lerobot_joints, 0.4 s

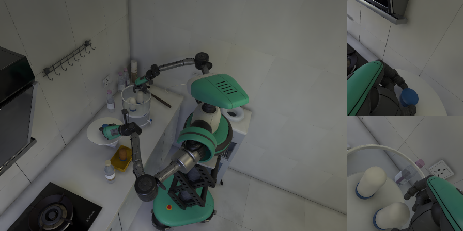R joints 114 68 -121 105 80 -45 27, 523 -283 260, -1 -1 -100, 96 27 -2, 39, tips 15 10 124, 15 83 125, 7 44 74, -10 40 66, -22 39 60. L joints 72 63 -76 127 -159 70 -37, 543 167 346, 63 -52 -58, -64 -77 -1, 18, tips 14 -24 124, 15 -69 125, 6 -45 63, -10 -43 56, -22 -42 51. Torso joints 359. Base. Camera 21 874 1366, 13 -67 -73, -95 -30 11
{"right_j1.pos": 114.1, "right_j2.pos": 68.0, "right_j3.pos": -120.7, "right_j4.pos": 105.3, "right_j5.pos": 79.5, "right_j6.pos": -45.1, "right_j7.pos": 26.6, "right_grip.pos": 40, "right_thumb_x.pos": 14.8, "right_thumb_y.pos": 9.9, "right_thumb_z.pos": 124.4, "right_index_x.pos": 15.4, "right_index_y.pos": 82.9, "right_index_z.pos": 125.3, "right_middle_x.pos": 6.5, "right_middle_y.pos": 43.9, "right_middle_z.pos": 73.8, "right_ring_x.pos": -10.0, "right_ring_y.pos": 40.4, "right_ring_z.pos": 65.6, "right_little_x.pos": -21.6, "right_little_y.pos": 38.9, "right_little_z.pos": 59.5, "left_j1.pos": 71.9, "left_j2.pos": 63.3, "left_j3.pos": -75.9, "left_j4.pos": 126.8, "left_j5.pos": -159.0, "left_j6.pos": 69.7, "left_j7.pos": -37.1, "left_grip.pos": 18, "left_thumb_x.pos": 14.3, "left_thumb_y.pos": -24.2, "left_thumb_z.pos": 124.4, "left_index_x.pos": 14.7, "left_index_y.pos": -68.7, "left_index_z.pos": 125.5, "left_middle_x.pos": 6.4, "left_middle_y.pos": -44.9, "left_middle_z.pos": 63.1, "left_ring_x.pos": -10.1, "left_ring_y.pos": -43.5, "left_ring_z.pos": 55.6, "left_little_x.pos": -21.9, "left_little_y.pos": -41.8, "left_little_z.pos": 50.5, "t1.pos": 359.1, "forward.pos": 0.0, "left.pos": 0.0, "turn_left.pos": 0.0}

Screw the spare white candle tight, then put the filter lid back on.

{"right_j1.pos": 100.4, "right_j2.pos": 65.3, "right_j3.pos": -105.8, "right_j4.pos": 88.5, "right_j5.pos": 117.2, "right_j6.pos": -52.7, "right_j7.pos": -40.5, "right_grip.pos": 40, "right_thumb_x.pos": 14.7, "right_thumb_y.pos": 10.0, "right_thumb_z.pos": 124.4, "right_index_x.pos": 15.6, "right_index_y.pos": 83.7, "right_index_z.pos": 125.3, "right_middle_x.pos": 6.6, "right_middle_y.pos": 44.0, "right_middle_z.pos": 73.6, "right_ring_x.pos": -10.1, "right_ring_y.pos": 40.1, "right_ring_z.pos": 66.0, "right_little_x.pos": -21.0, "right_little_y.pos": 38.9, "right_little_z.pos": 58.9, "left_j1.pos": 72.1, "left_j2.pos": 63.3, "left_j3.pos": -76.2, "left_j4.pos": 126.7, "left_j5.pos": -159.0, "left_j6.pos": 69.5, "left_j7.pos": -37.0, "left_grip.pos": 2, "left_thumb_x.pos": 16.4, "left_thumb_y.pos": -41.9, "left_thumb_z.pos": 119.7, "left_index_x.pos": 17.1, "left_index_y.pos": -51.1, "left_index_z.pos": 120.6, "left_middle_x.pos": 6.4, "left_middle_y.pos": -44.9, "left_middle_z.pos": 63.1, "left_ring_x.pos": -10.3, "left_ring_y.pos": -43.7, "left_ring_z.pos": 55.4, "left_little_x.pos": -21.3, "left_little_y.pos": -41.3, "left_little_z.pos": 50.8, "t1.pos": 359.9, "forward.pos": 0.0, "left.pos": 0.0, "turn_left.pos": 0.0}
